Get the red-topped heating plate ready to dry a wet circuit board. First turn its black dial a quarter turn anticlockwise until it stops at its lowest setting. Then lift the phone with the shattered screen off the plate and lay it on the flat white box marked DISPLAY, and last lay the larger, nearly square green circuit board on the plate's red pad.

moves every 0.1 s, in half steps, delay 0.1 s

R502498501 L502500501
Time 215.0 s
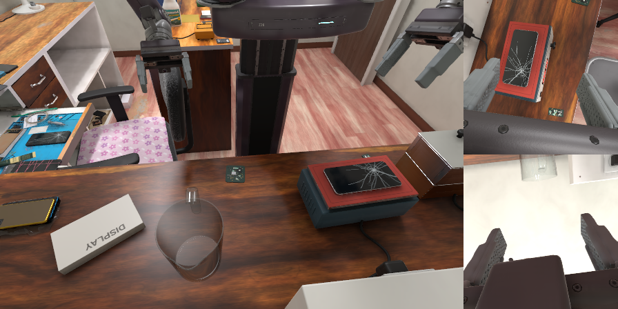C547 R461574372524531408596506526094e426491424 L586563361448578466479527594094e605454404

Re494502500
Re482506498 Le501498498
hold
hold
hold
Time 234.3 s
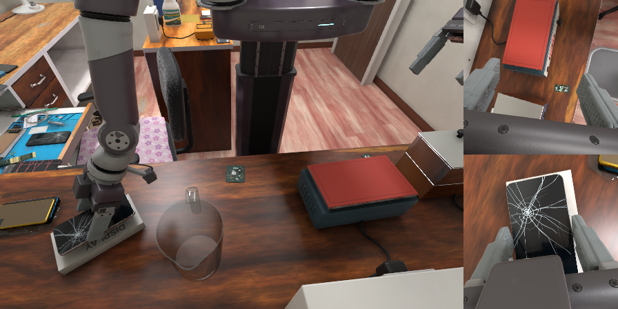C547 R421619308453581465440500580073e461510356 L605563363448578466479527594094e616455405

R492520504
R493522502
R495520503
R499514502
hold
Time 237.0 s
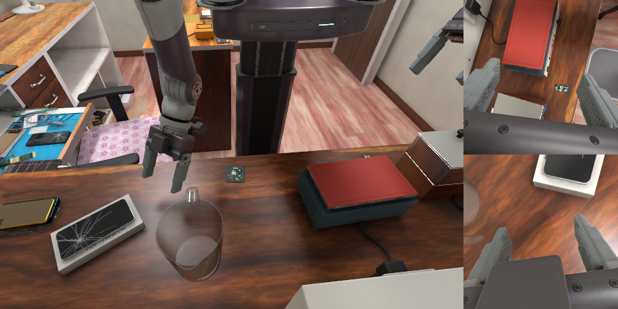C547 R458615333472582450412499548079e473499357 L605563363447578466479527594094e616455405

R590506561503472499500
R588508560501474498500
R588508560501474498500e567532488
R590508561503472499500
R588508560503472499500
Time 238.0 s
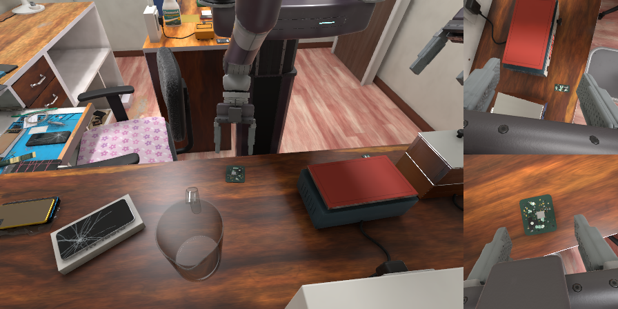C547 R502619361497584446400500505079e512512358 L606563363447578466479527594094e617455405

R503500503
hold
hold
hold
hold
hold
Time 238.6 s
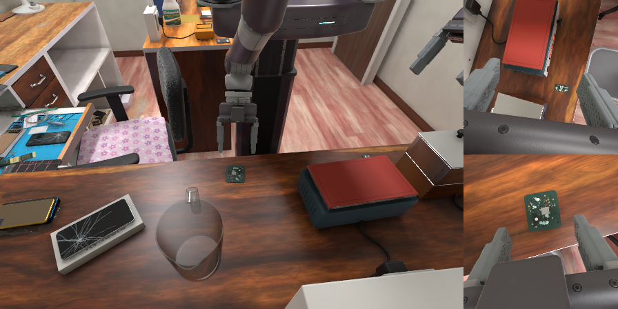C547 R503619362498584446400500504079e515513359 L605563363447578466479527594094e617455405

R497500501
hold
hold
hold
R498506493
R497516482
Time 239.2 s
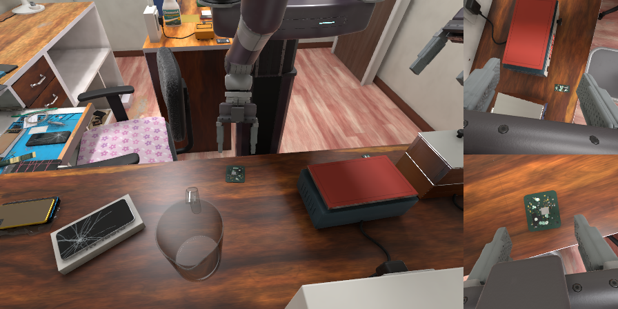C547 R503620361498584446400500504079e515513359 L606563363447578466479527594094e617455405

R495528469500502500500
R495536463
R496536467
R497532476
R498526487
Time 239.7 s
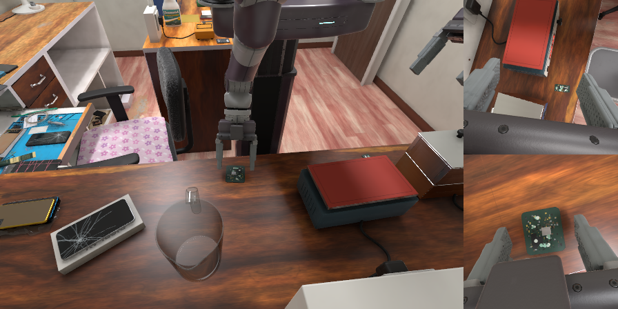C547 R502628353497584446400499505079e511517357 L605563363447578466479527594094e617455405

R498518493
R499508497
hold
hold
R499498502500500500460
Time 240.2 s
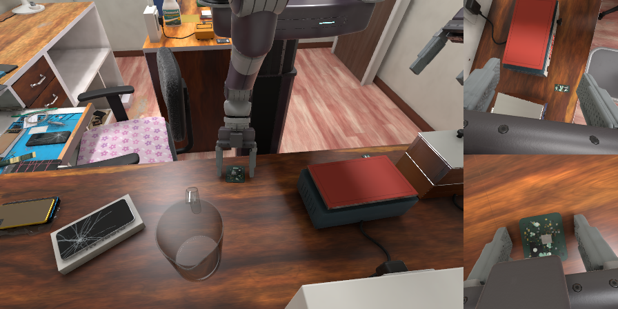C547 R502632351497584446400499505079e509520356 L605563363447578466479527594094e617455405

R499498502500500500460e498500499 Le494504506
R499500502500500500461e499502497
hold
hold
hold
R499482502
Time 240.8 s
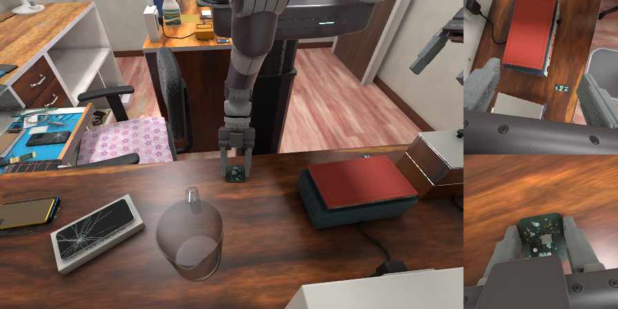C547 R502632351497584446400499505054e510520356 L606563363447578466479527594094e616456406

R502464501
R513440498500498500500
R528424492498496499500
R551422485498494499500
R572428479500494500500
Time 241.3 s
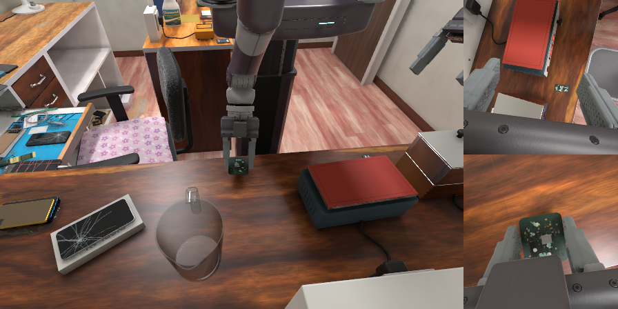C547 R505620350498584446400500503054e513508357 L605563363447578466479527594094e616456406

R584434475500492500500
R586440474500492500500
R586444474500492500500
R589448472501494498500
R591454473501494498500
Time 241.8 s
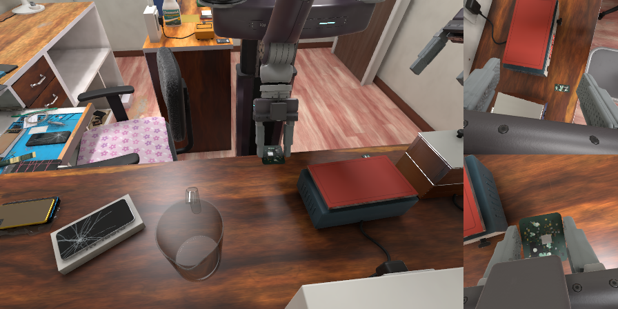C547 R527603343501584446400499497054e530486369 L606563363447578466479527594094e616456405

R593458472500492500500
R596466470500492500500
R598474469501492498500
R600488470499492497500
R600500472498492499500
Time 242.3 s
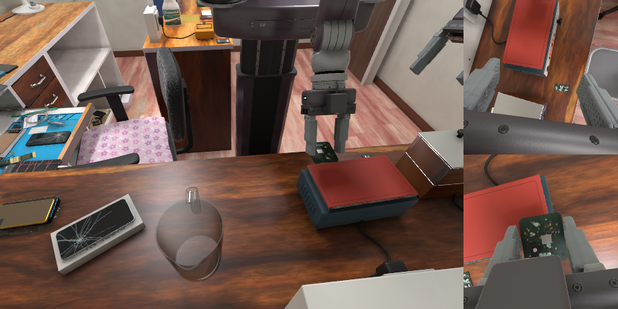C547 R553593335505584446400499490054e539477379 L606563363447578466479527594094e616456405

R586518475500494500500
R572534479500494500500
R542538486
R515532494499496497500
R500518500
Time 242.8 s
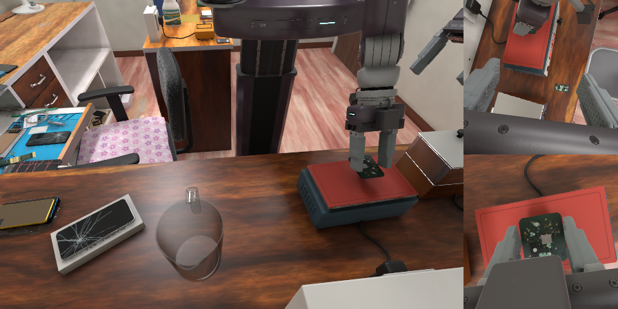C547 R575599329507584447401499485054e549487380 L606563363447578466479527594094e616456406

hold
hold
hold
hold
hold
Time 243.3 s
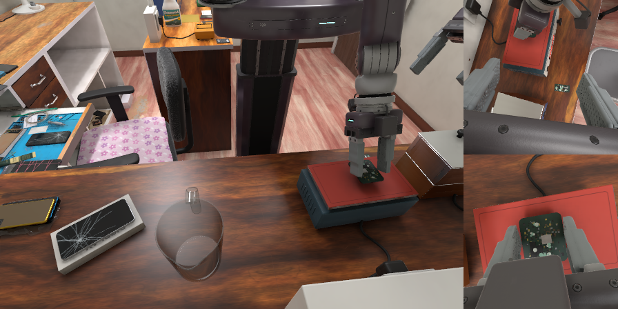C547 R575601329509584447401500484054e549490379 L606563363447578466479527594094e616456406

R496498501
hold
hold
hold
R497508503
R497518503
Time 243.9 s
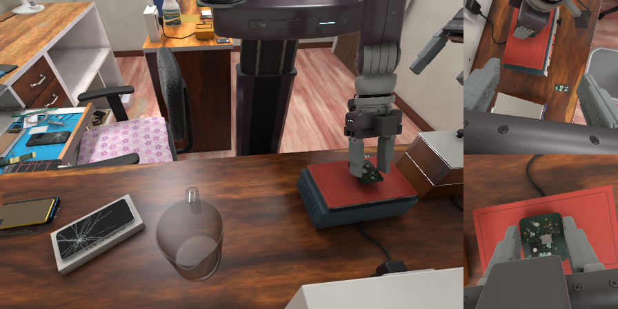C547 R575601328509584446401500484054e549490379 L606563363447578466479527594094e616456406

R497522501
R497524501
R497520501
R497514501
hold
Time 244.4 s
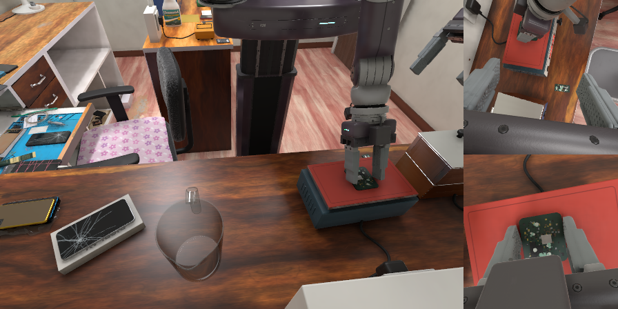C547 R575607328509584446401500484054e550495378 L606563363447578466479527594094e616456406

hold
hold
R497504503500500500525
hold
R499502502
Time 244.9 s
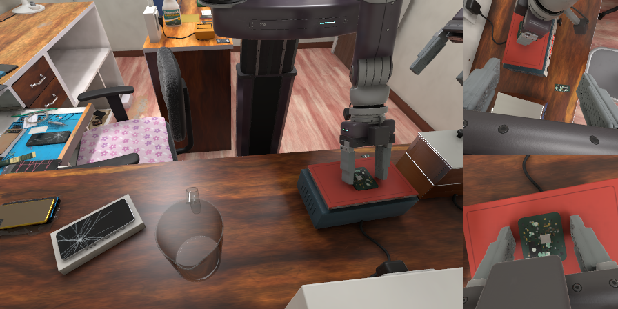C547 R574607329509584446401500484077e550495378 L605563363447578466479527594094e616456405

hold
hold
hold
hold
hold
R497488503
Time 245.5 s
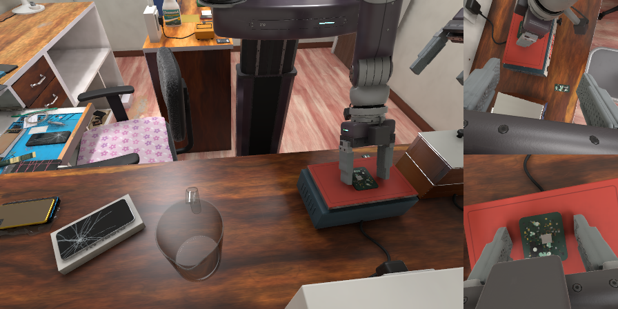C547 R575607329509584446401500484078e550495378 L606563363447578466479527594094e616456405

R495472509
R494448519
R492432531
R490428549
R488430561
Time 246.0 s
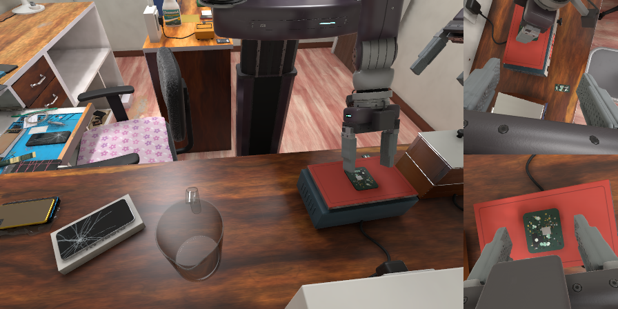C547 R574598332509584446401500484079e549486382 L606563363447578466479527594094e616456406

R488438563
R488448557
R488462542
R491474529
R495488515
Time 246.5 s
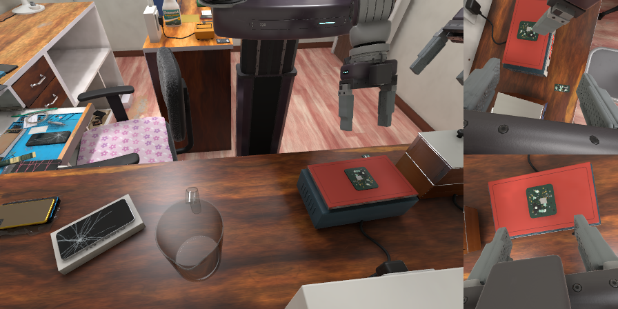C547 R572583347509584446401500484079e546470393 L606563363447578466479527594094e616456405

hold
hold
R497498501
hold
hold
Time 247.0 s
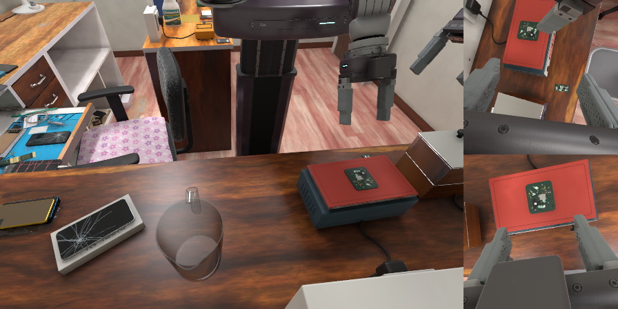C547 R572582348509584446401500484079e546469394 L606563363447578466479527594094e616456405

hold
hold
hold
hold
hold
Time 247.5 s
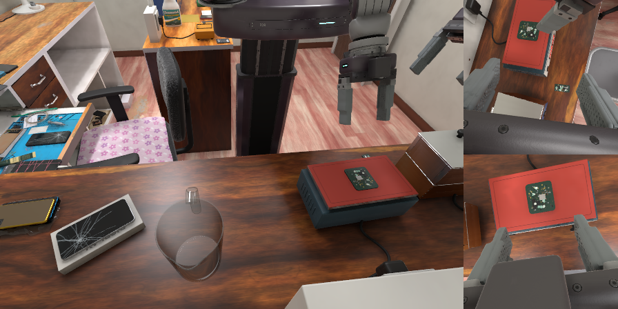C547 R572582348509584446401500484079e546469394 L606563363447578466479527594094e616456405

hold
hold
hold
hold
hold
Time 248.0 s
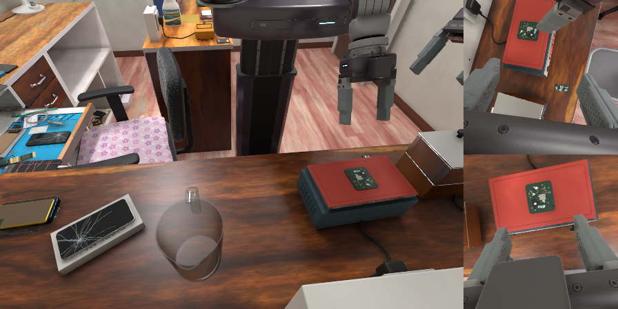C547 R572582348509584446401500484079e546469394 L606563363447578466479527594094e616456405

hold
hold
hold
hold
hold
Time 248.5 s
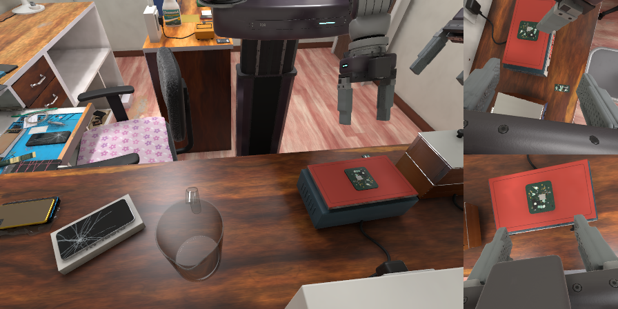C547 R572582348509584446401500484079e546469394 L606563363447578466479527594094e616456405

done
